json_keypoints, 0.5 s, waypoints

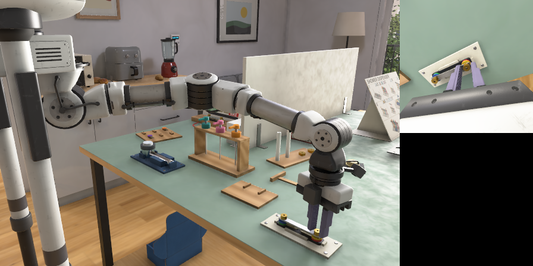R 567 -553 891, -1 1 -100, -23 -97 -1, 23. Base. Camera -53 -832 1317, 65 70 -30, 73 -68 -1
{"arm": {"points": [568.0, -555.0, 1011.0, 571.9, -532.6, 891.3, 562.2, -574.0, 890.8]}, "base": [0.0, 0.0, 0.000]}

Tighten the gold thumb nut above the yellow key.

{"arm": {"points": [568.4, -555.2, 1011.8, 567.3, -543.6, 892.0, 567.1, -563.6, 891.7]}, "base": [-0.7, 0.2, 0.000]}
